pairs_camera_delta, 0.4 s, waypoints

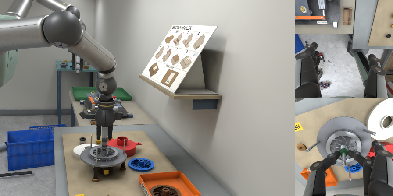R -166 179 1115, -7 97 23, -14 -24 96, 17, tips 0 -18 145, 23 78 145, 0 16 147, -23 81 144. L -395 -160 1637, -8 97 23, 24 24 -94, 126, tips 0 76 145, 23 -74 147, 0 -74 147, -23 -74 147. Base. Camera 572, 8 -97 -23

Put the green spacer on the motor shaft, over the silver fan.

R: position x=+1 y=-13 z=-2 grip=+8 thumb thumb_x=+0 thumb_y=-6 thumb_z=+0 index index_x=+0 index_y=+2 index_z=-1 middle middle_x=+0 middle_y=+5 middle_z=+0 ring ring_x=+0 ring_y=+1 ring_z=-1 | L: position x=+0 y=+0 z=+0 rotation rx=+0.1 ry=+0.0 rz=-0.1 | base forward=+0 left=+0 turn_left=+0.0
